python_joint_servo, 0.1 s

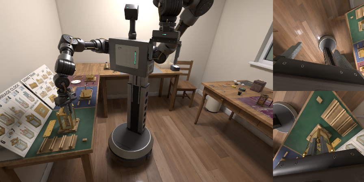R joints 101 3 -125 65 -63 25 -118, 626 -110 151, -1 1 -100, 100 5 -1, 13. L joints -16 146 35 103 -80 53 135, 425 374 514, 0 0 -100, 0 -100 0, 110. Torso joints 777. Base. Camera 1014 539 647, -80 -39 -46, -46 88 5
right.servo_j([1.759, 0.048, -2.177, 1.128, -1.092, 0.430, -2.066])
right.gripper.move(0.013)
left.servo_j([-0.272, 2.557, 0.607, 1.804, -1.393, 0.928, 2.350])
left.gripper.move(0.110)
torso.move(0.777)
base.move(0.000, 0.000, 0.000)

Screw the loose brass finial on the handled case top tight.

right.servo_j([1.709, 0.068, -2.051, 1.090, -1.209, 0.346, -1.573])
right.gripper.move(0.000)
left.servo_j([-0.270, 2.556, 0.607, 1.806, -1.394, 0.928, 2.350])
